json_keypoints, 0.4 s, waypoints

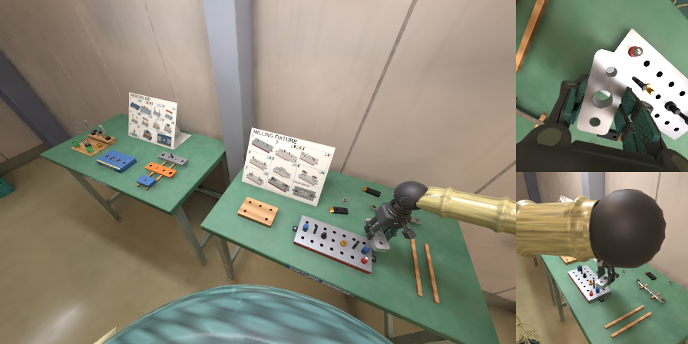R 590 -339 964, 1 0 -100, -16 99 0, 50. Base. Camera 130 18 1644, 69 17 -70, 24 -97 0
{"arm": {"points": [588.3, -339.0, 1084.2, 595.2, -372.9, 964.2, 584.1, -304.2, 964.3]}, "base": [0.0, 0.0, 0.000]}

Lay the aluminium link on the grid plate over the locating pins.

{"arm": {"points": [579.3, -278.5, 1096.9, 599.0, -300.8, 976.9, 560.9, -254.7, 977.0]}, "base": [0.1, 0.0, 0.000]}
